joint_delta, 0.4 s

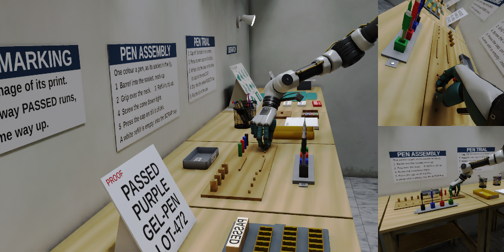R joints -5 52 72 82 -42 -44, 379 -556 27, 4 1 -100, 97 24 4, 18, tips 14 30 125, 24 64 125, 6 63 125, -10 40 66, -22 39 60. Torso joints 457. Base. Camera 1478 355 394, -62 -76 -20, -77 64 -5

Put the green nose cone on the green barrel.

R501497497498501497498t500503500i500497500m500497500r500500500l500500500
